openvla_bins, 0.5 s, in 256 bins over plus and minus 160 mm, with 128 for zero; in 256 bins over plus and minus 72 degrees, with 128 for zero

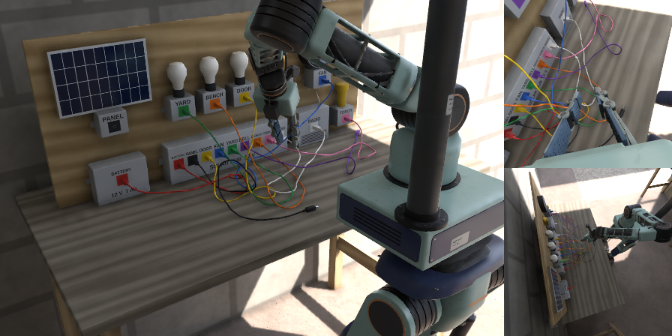R 91 -81 1368, 21 58 78, 92 15 -36, 32. Base. Camera 684, -3 -90 -43

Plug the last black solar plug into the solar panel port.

164 200 80 129 179 151 59 128 128 128
